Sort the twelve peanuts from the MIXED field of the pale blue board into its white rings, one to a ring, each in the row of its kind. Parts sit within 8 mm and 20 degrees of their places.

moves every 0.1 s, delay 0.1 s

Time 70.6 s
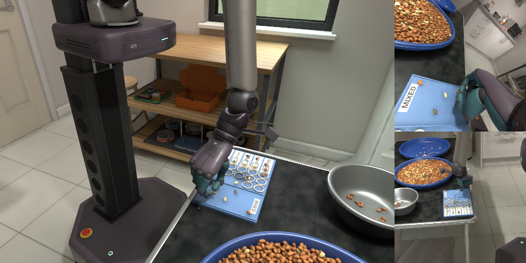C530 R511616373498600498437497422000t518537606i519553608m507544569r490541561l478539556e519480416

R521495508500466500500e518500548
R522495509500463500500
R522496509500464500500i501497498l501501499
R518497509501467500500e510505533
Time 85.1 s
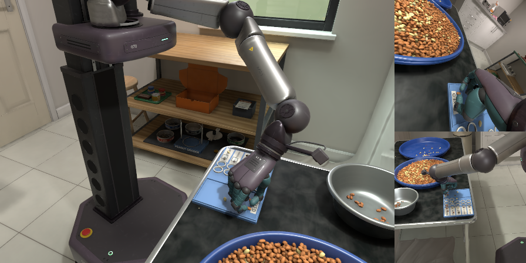C530 R531621364497600498418496443003t517533607i518560608m506543574r490540566l479539560e528530458

hold
R499501500
hold
hold
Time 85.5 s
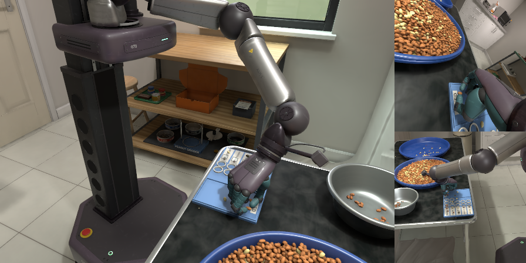C530 R531621363497600498418496442003t517533606i518560608m506543574r490540566l479539560e528531458

hold
Rt500505500i500495500
R499500500500499500500
Ri501495500
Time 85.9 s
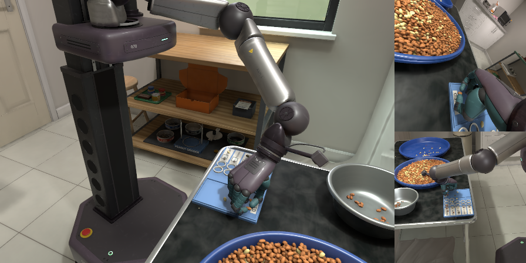C530 R531621363497600498418496442000t517536606i518558608m506543574r490540566l479539560e528531458

Ri501495500
Rt500497499i500499499
Rt500499499i500498499m500500499r500500499l500500498
Rm500500497r500500497
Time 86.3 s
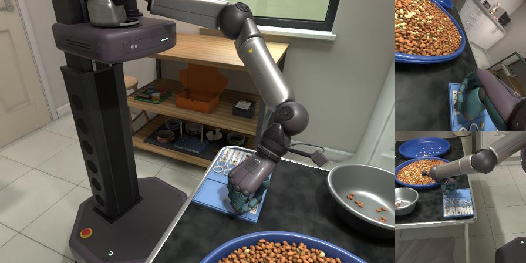C530 R531621363497600498419496442000t517536606i519555608m506543574r490540566l479539560e528531458

Rt500502499i500498499l501500497
Rm500500497r500500497
R499499500i500498499r500501498l501501498
R499497500m500500498
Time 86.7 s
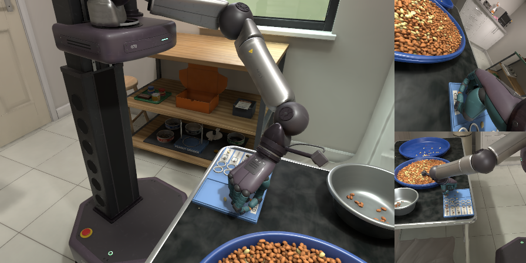C530 R531622363497600498419496442000t517537606i519554607m506544570r490540562l479539557e528531458

R499494500l500501499
R499489500e501496503
R498486500e501495504
R498488500e501496503
